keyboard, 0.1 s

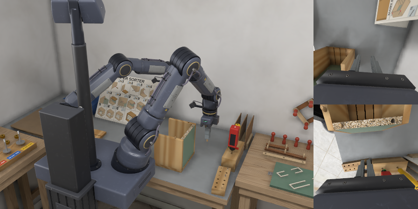R 243 826 1367, 0 100 0, 43 0 90, 6. L 65 809 1651, -2 100 0, 43 0 90, 30. Base. Camera 1019, 0 43 90, 100 0 0

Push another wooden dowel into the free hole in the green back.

R> a12 r14 w21 x6
